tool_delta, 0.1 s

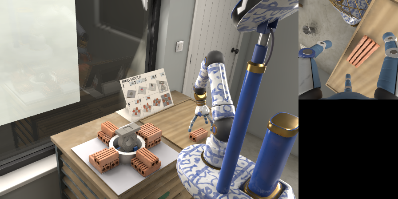R 406 884 1371, 23 94 -27, -60 35 71, 142, tips 0 -54 147, 81 47 141, -82 47 141. Base. Camera 984, 3 46 89, 100 -7 0

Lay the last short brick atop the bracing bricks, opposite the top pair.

R501501501500500500500t500500500i500500500m500500500
